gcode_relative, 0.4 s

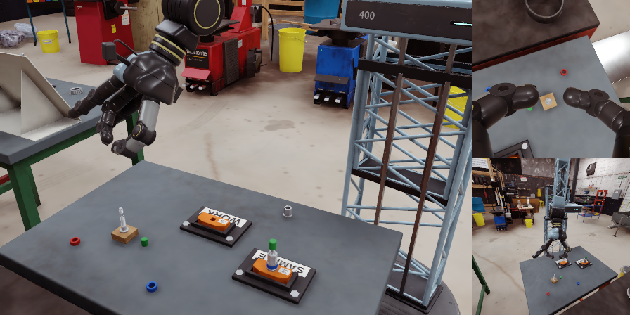R 733 -235 1046, 63 -15 -77, -20 -98 3, 27, tips 0 -26 158, 30 122 159, 0 24 160, -30 122 159. Camera 1070 360 1353, -66 -60 -46, -66 75 -2

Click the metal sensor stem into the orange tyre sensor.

G91 G1 X-0.6 Y0.1 Z-34.9 A0.0 B0.0 C0.0 S26.6
